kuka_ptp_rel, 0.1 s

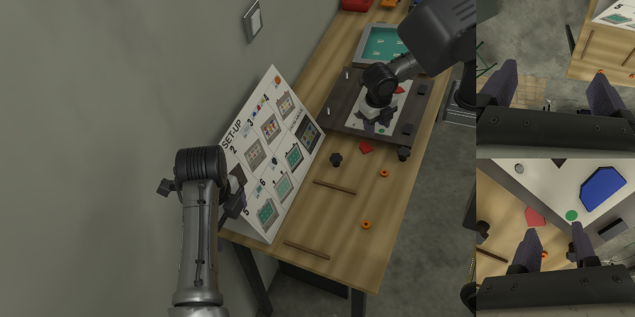R joints 58 80 -77 121 75 -78 79, 381 -409 80, 0 -1 -100, -60 -80 1, 42. L joints 101 36 -83 99 101 -102 64, 521 160 341, 0 0 -100, 0 -100 0, 94. Torso joints 320. Base. Camera 169 467 1041, 43 -49 -75, -87 -46 -20

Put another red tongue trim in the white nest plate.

R: PTP_REL {A1 -0.67, A2 -1.66, A3 -0.15, A4 0.55, A5 -1.55, A6 -0.14, A7 4.16}
